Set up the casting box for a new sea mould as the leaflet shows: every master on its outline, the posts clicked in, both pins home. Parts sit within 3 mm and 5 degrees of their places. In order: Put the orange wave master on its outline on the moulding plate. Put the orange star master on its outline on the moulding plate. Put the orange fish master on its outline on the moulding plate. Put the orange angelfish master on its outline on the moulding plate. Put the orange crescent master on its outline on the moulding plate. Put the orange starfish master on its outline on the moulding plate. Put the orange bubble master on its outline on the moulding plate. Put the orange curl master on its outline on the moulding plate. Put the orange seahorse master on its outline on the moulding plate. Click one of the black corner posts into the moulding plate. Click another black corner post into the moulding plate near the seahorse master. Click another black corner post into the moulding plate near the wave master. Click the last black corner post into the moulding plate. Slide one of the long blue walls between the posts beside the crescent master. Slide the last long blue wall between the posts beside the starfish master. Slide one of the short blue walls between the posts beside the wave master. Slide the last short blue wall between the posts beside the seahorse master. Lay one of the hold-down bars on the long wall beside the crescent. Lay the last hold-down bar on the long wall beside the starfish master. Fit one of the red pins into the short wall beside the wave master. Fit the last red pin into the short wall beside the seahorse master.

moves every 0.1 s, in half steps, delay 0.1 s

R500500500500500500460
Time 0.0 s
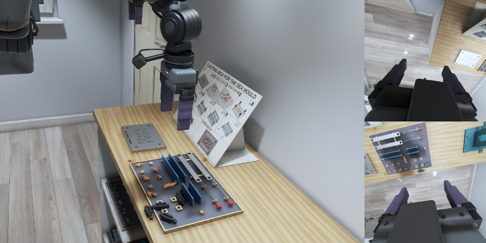C526 R502587431500600500540500408094e439498395 L452571646500600500540500408094e380497629

R500500500500500500460 L487500493
R500500500500500500460 L466500485
R500500500500500500460 L445500477
R500500500500500500460 L433500471e427490515
R500500500500500500469 L431500471e427486509
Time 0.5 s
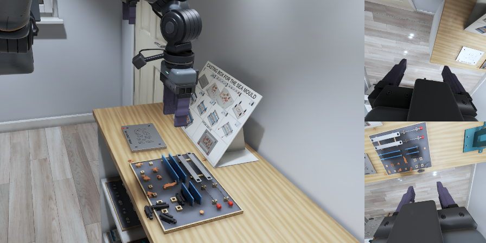C526 R502587431500600500540500408047e439499395 L441571641500600500540500408094e367496632

L437500472e435498511
L452500479
L464500485
L481500490
L494500497
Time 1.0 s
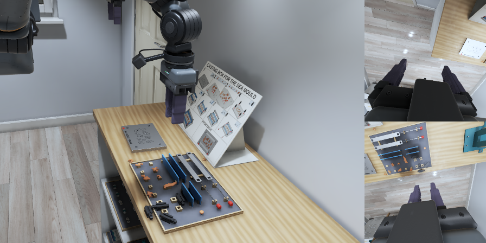C526 R502587431500600500540500408028e439499395 L429571636500600500540500408094e356497635

hold
L500500500
hold
R500496500 L500496500
R500488500e500486500 L500486500e500484500
R500474500e500474500 L500474500e500472500
R500464500e500464500 L500464500e500464500
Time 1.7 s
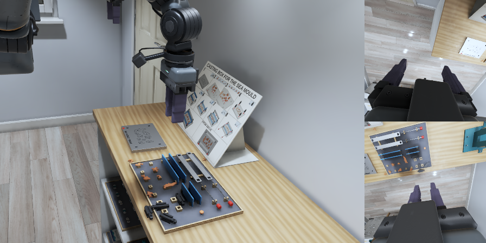C526 R502585431500600500540500408028e438495395 L429568635500600500540500408094e355494635

R500456500e498460500 L500456500e500458498
R500452500e498456502 L500452500e500456498
R500454500e498458502 L500454500e500458498
R500462500e500462500 L500460500e500462500
R500464500e502462500 L500464500e500462500
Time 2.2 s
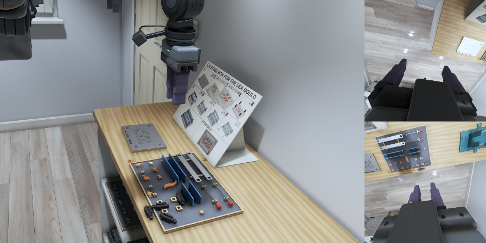C526 R502573431500600500540500408028e438484396 L429556635500600500540500408094e355482634

R500460500e500460500 L500462500e500460500
R500458500e500460500 L500460500e500460500
R500460500e500460500 L500460500e500460500
R500462500e500460500 L500460500e500460500
R500462500e500460500 L500462500e500462500
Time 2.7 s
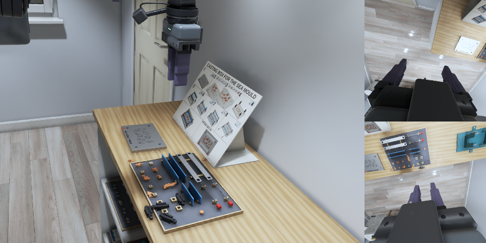C526 R502562431500600500540500408028e438473396 L429545635500600500540500408094e355471634

R500464500e502462500 L500464500e500462502
R500462500e502460500 L500462500e500460500
R500458500e500460500 L500458500e500458500
R500460500e500460500 L500460500e500460500
R500468500e502464498 L500468500e500464502
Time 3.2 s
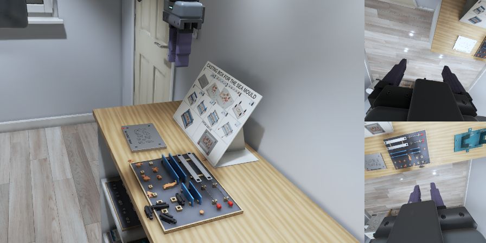C526 R502551431500600500540500408028e438462396 L429534635500600500540500408094e355460634

R500480500e504472498 L500480500e500472504
R500492500 L500492500
hold
hold
hold
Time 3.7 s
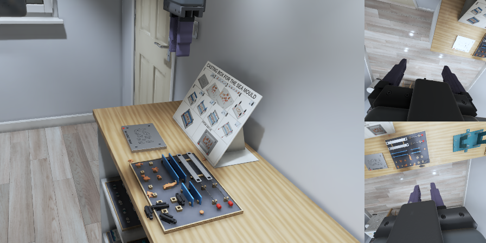C526 R502547431500600500540500408028e439458395 L429531635500600500540500408094e355457635

hold
B501500500
B510500500
B524501500
B538501500
